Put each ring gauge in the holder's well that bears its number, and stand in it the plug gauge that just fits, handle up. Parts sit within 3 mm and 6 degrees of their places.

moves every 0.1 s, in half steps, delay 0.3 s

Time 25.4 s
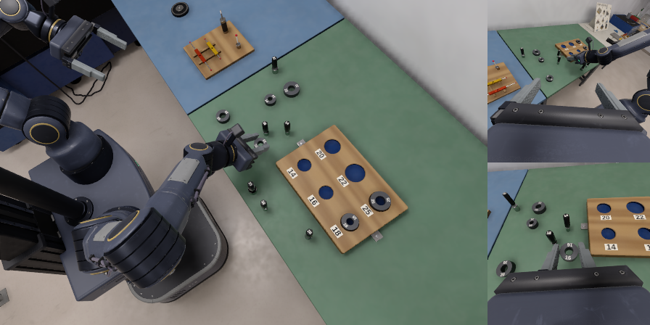C567 R485712349561564546560501420037e445620267 L397656385582549470478478405110e280620366

R573500440500524500500
R563502447500520500500
R546502460499514498500
R530502473499508498500
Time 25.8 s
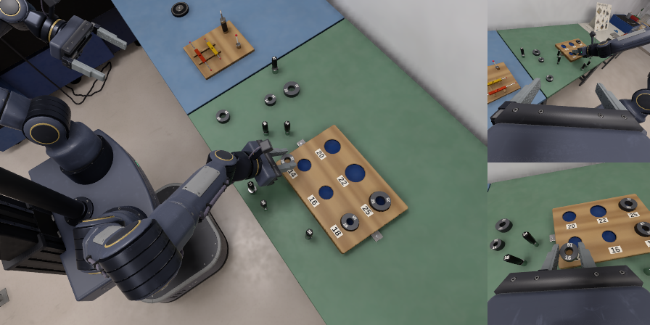C567 R505712333570565531540500408037e444620262 L397656385582549470478478405110e280620366

R515500486
R504498495
hold
hold
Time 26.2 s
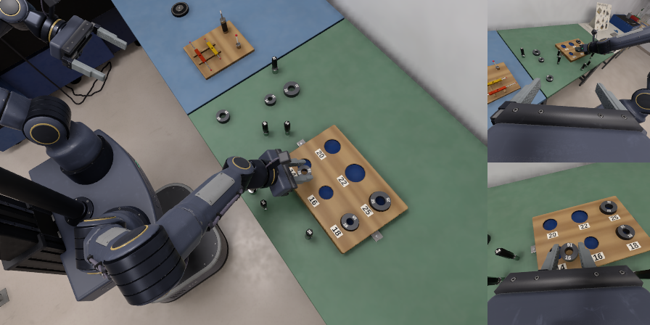C567 R513712327572564525533500406037e445621261 L397656385582549470478478405110e280620366

hold
hold
R496498501
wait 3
R511500491499502503500
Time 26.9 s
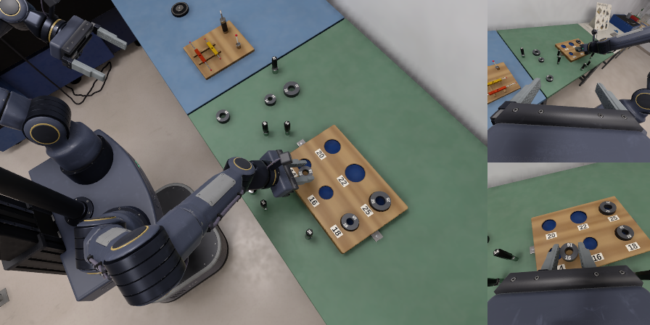C567 R513712327572564526534500406037e445621261 L397656385582549470478478405110e280620366

R525502479499504506500
R540508469498504508500
R547514462498506511500
R545520463498506511500
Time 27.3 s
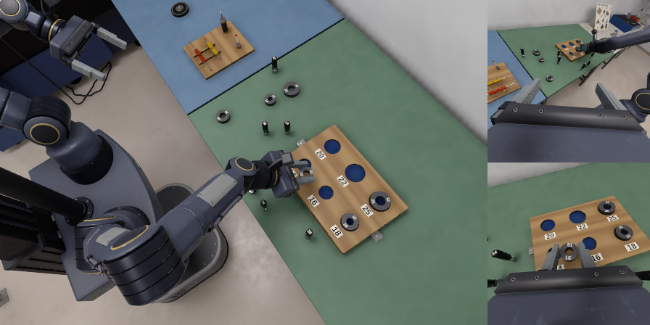C567 R515713326571566524532500405037e445621261 L397656385582549470478478405110e280620366

R540522469497506509500
R526526478
R512524490498502501500
R504520495
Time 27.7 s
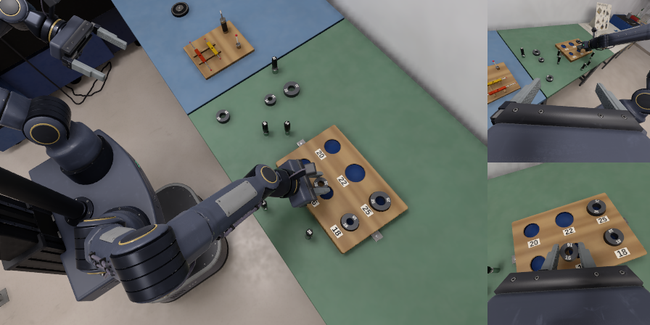C567 R524716319567571521529501404037e447622262 L397656385582549470478478405110e280620366

R499514498
R500508500502500499500
R500506500501500494500
R498506497503500486500
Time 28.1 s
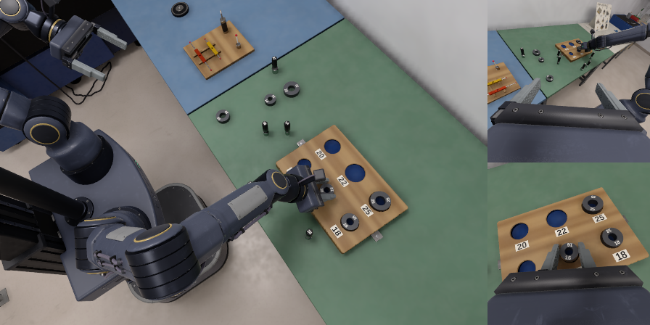C567 R527722317566572519527500404037e450626263 L397656385582549470478478405110e280620366

R494504499505500482500
R496500501506500487500
R496500501503500493500
R497498499
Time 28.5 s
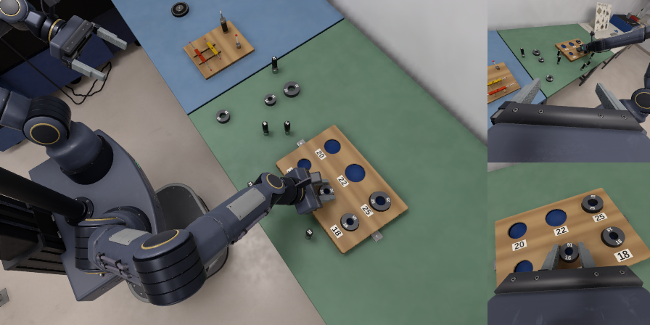C567 R527723317571568520527499404037e452628261 L397656385582549470478478405110e280620366

hold
R499500498500500500511
hold
hold
hold
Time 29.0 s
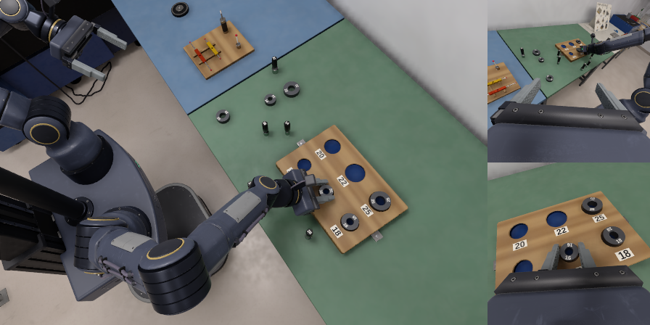C567 R527723317574564521527500404037e453631258 L397656385582549470478478405110e280620366

R497494499
R488480500
R479464504500498500506
R467454522500496500500
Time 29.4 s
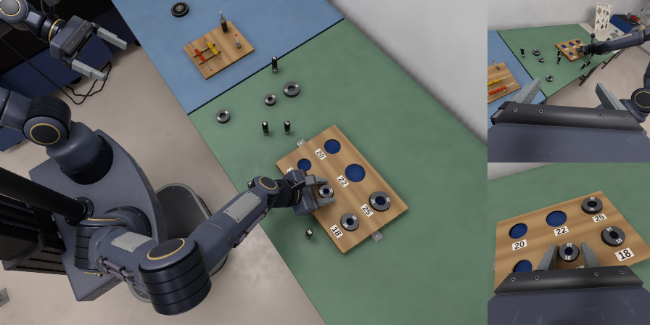C567 R527724317574564521527500404048e454631258 L397656385582549470478478405110e280620366

R456454543500494500500
R450460566500492500500
R447470583500490500500
R443480595500488500500
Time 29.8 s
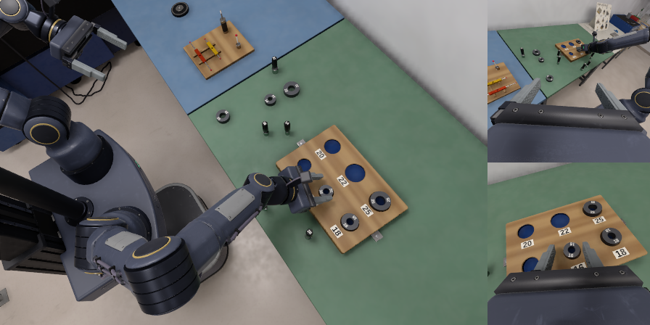C567 R523718319573564522529500404054e449626258 L397656385582549470478478405110e280620366

R447488594500486500500
R449490600500484500500
R451492601500484500500
R450496602500484500500
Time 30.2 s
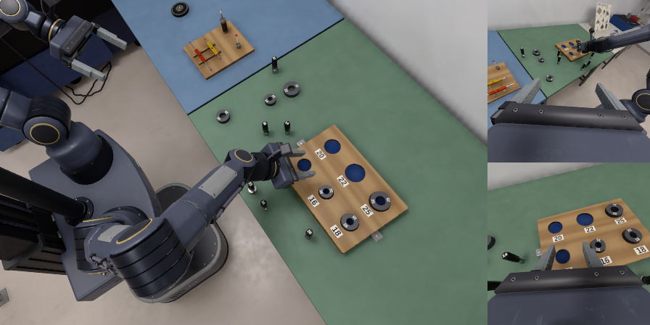C567 R511711338571564528537500407054e448622267 L397656385582549470478478405110e280620366

R449498600500486500500
R452498598500486500500
R453500600500486500500
R454502597500488500500e517528563
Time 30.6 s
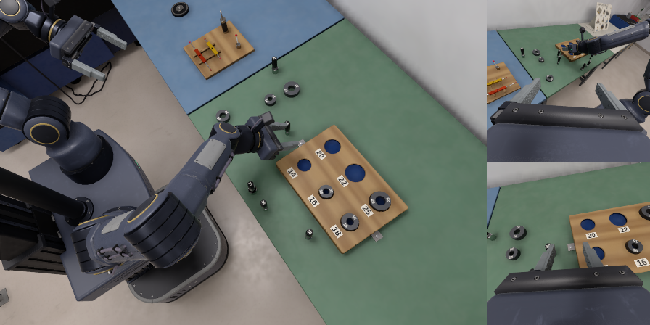C567 R500710359568564536547500412054e451625279 L397656385582549470478478405110e280620366

R454506597503488501500e515530567
R465514585502490499500e510530563
R475520571500492500500
R487524549
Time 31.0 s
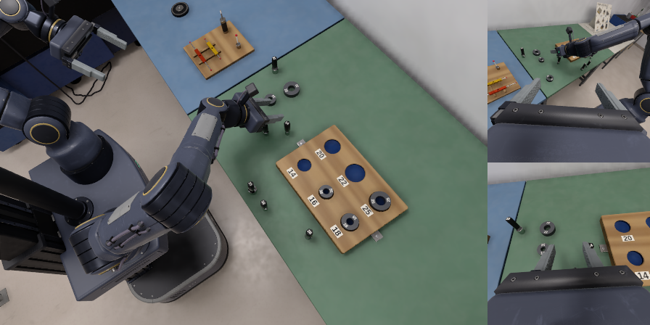C567 R491711380564565542555500416054e454630293 L397656385582549470478478405110e280620366

R496524527502498499500
R499516510502498499500
hold
hold
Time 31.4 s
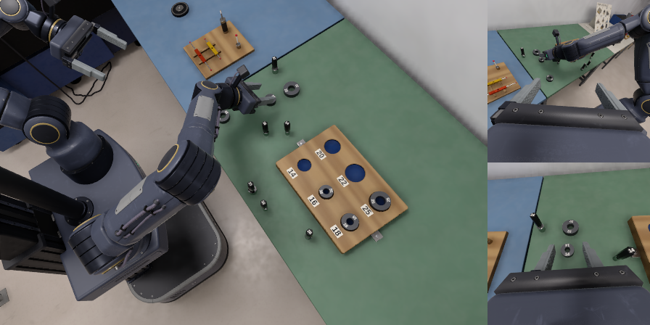C567 R487715393562565544558500419054e455635301 L397656385582549470478478405110e280620366

hold
hold
hold
R501498497
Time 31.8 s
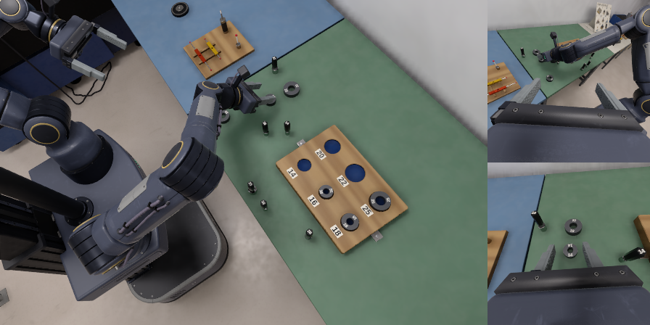C567 R487717395562564545559500419054e456636303 L397656385582549470478478405110e280620366

hold
R501498497
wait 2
R503514501
R508530505
R513540508
R513540508
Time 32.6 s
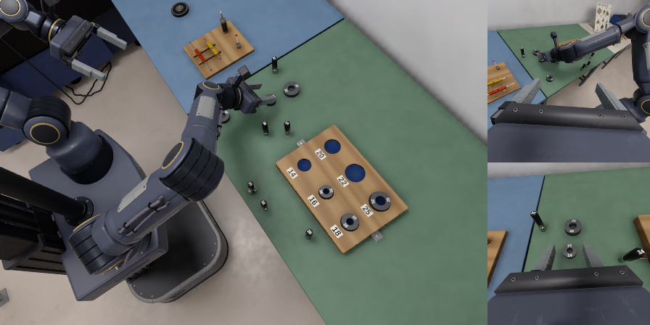C567 R487717395562564545559500419054e456637303 L397656385582549470478478405110e280620366

R510532505
R507522503500500500460
R503510501500500500460
R500504500500500500460
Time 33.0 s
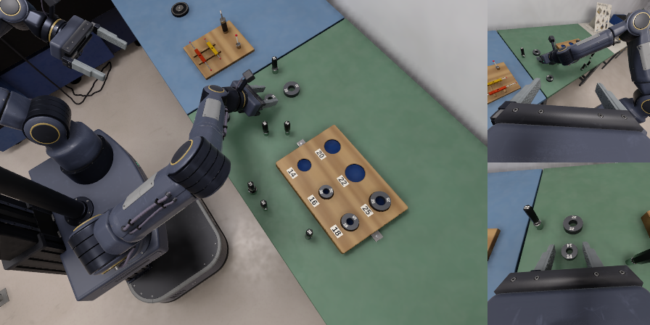C567 R489724397562564545559500419054e458642306 L397656385582549470478478405110e280620366

R499500498500500500460
R499500498500500500462
hold
hold
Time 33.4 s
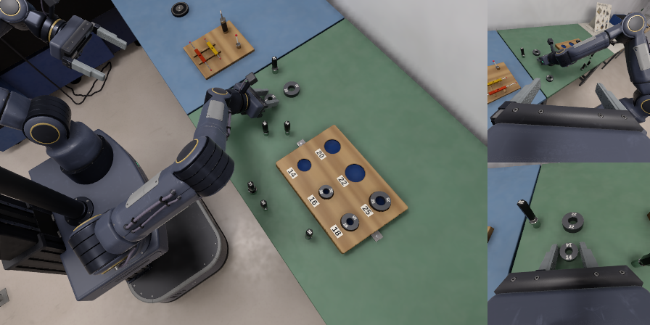C567 R490728397562564545559500419038e459644307 L397656385582549470478478405110e280620366

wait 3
R501478497
R500456493
R505430482502502499500
R511422466502506499500
R522422443500508500500
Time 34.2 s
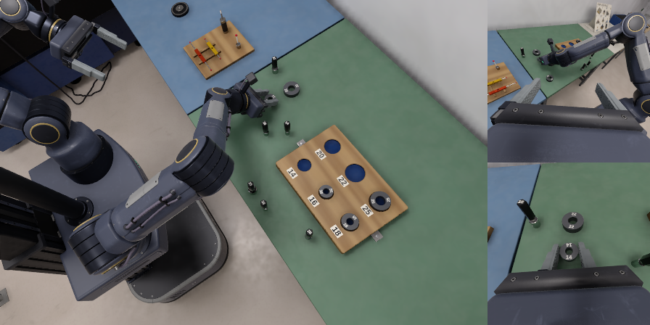C567 R491727397562565545559500419037e459644307 L397656385582549470478478405110e280620366

R528436422500508500500
R536456405500508500500
R541472394500510500500
R543486391500510500500
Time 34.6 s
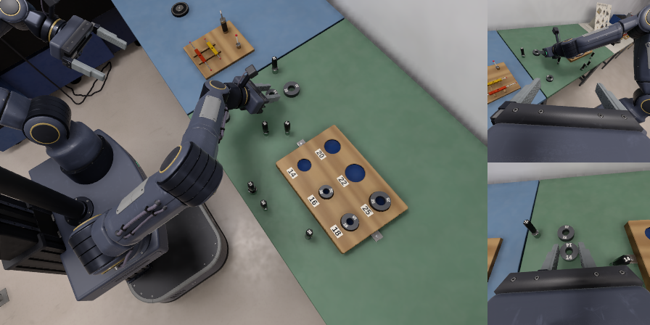C567 R493712390563564543556500417037e455633298 L397656385582549470478478405110e280620366

R540496393500510500500
R540506393500510500500e488486434
R539512396500510500500e488492438
R534522406500508500500
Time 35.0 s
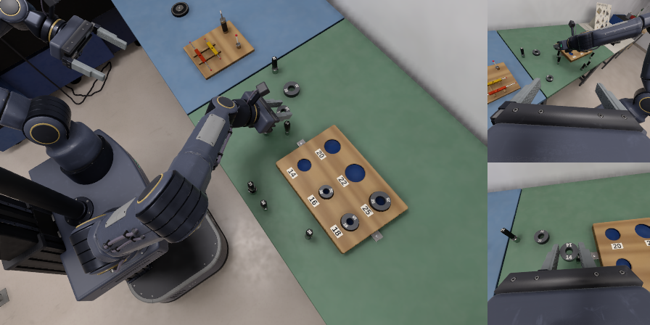C567 R501705369566564539551500414037e451625281 L397656385582549470478478405110e280620366

R528528422
R520530446499502498500
R511526466
R505516485500502500500
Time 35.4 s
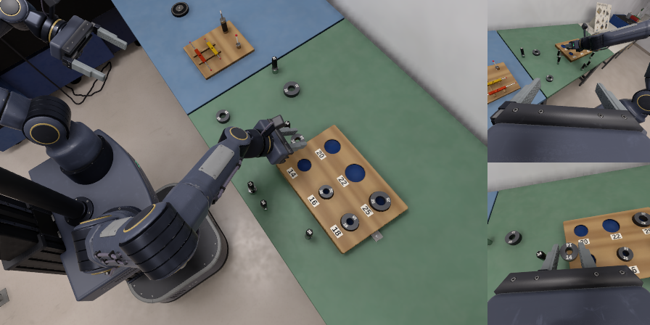C567 R510708347568564535545500411037e449623269 L397656385582549470478478405110e280620366

hold
R497498499
hold
R499500498498500501500
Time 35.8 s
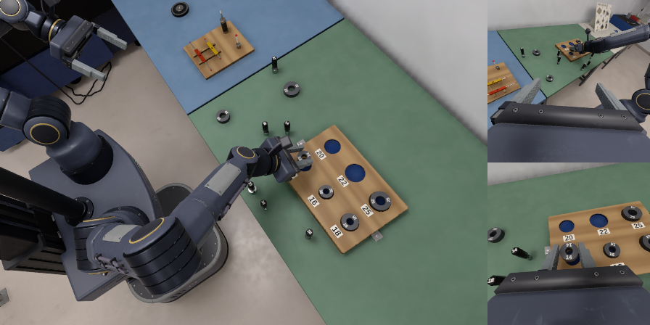C567 R513714339569564534544500410037e450625265 L397656385582549470478478405110e280620366

R501512494495500508500
R502524492494500516500
R500530493493500514500
R499526496495498508500
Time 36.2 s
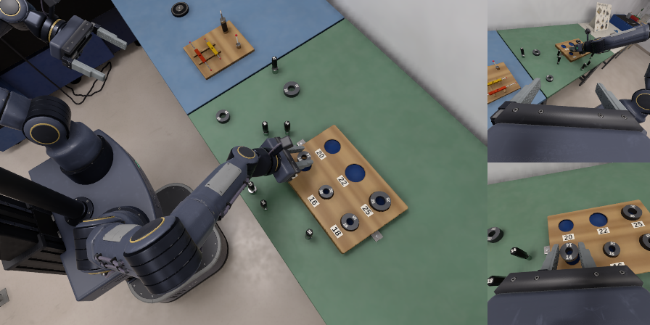C567 R513714339568565533544500410037e450625265 L397656385582549470478478405110e280620366

R499522498498500504500
R501514497
R500508500502500499500
R500504500503500493500
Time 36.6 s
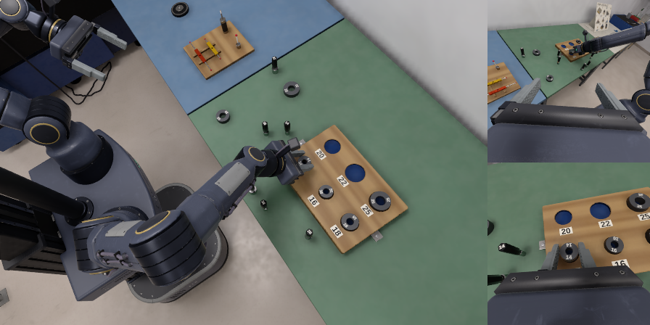C567 R513721338562572530544500410037e451626267 L397656385582549470478478405110e280620366

R496506498506500487500
R496504498508500483500
R496502498508500487500
hold
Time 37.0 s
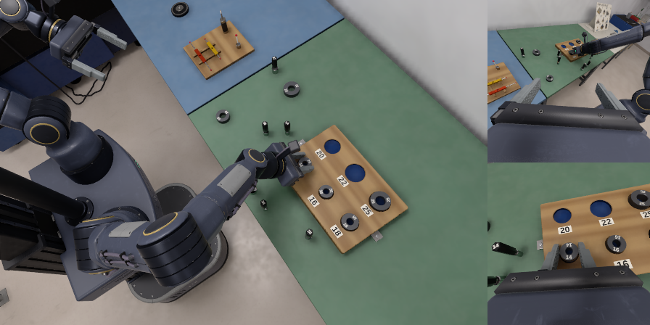C567 R514723338565569531544500410037e454629266 L397656385582549470478478405110e280620366

hold
hold
hold
R497500499500500500511
